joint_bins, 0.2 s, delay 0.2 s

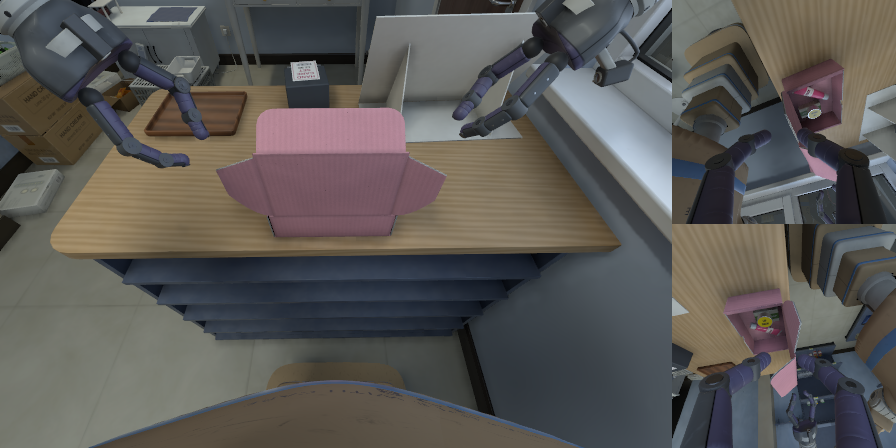R joints 128 41 -101 92 -67 50 -11, 403 -167 1113, -5 59 -81, -98 13 16, 30, tips 0 -23 146, 0 24 146. L joints 135 44 -107 104 -65 46 -34, 374 186 1097, -2 -48 -88, 95 -29 14, 29, tips 0 23 146, 0 -22 147. Torso joints 452. Base. Head 0 54. Camera 98 0 1311, 58 0 -82, 0 -100 0

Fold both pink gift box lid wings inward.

137 128 120 145 135 121 95 61 128 128 128 128 128 128 128 128 128 128 128 128 128 60 128 128 128 128 128 128 128 128 128 128 128 128
